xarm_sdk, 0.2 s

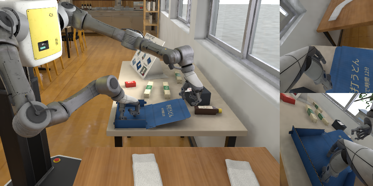R 524 6 6, 2 2 -100, 69 72 3, 22, tips 15 24 122, 17 78 123, 7 47 80, -11 44 72. L 791 107 81, -21 12 -97, -85 47 24, 24, tips 15 -23 122, 17 -79 124, 7 -47 80, -11 -43 71. Base. Camera 840 -989 573, -24 89 -39, 97 26 0
right.set_servo_cartesian([523.8, 5.9, 5.8, 178.2, -0.1, 136.1])
right.set_gripper_position(177)
right.move_thumb(15.4, 24.5, 122.2)
right.move_index(17.0, 77.7, 123.2)
right.move_middle(6.5, 46.9, 80.3)
right.move_ring(-10.8, 43.8, 71.6)
left.set_servo_cartesian([790.5, 106.6, 81.1, 166.0, 0.0, -118.9])
left.set_gripper_position(198)
left.move_thumb(15.1, -22.8, 122.5)
left.move_index(16.9, -79.2, 123.6)
left.move_middle(6.6, -47.1, 80.3)
left.move_ring(-10.8, -43.1, 71.1)
base.move(0.0, 0.0, 0.0)

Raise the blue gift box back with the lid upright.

right.set_servo_cartesian([523.9, 5.1, -1.2, 178.0, -0.1, 136.0])
right.set_gripper_position(194)
right.move_thumb(14.4, 22.5, 124.2)
right.move_index(16.8, 77.6, 123.4)
right.move_middle(6.5, 47.0, 80.7)
right.move_ring(-10.8, 43.8, 71.7)
left.set_servo_cartesian([791.2, 106.5, 80.2, 165.9, 0.0, -118.9])
left.set_gripper_position(200)
left.move_thumb(15.1, -22.9, 123.2)
left.move_index(17.0, -79.2, 123.6)
left.move_middle(6.7, -47.1, 80.4)
left.move_ring(-10.8, -43.0, 71.1)
base.move(0.0, 0.1, 0.0)
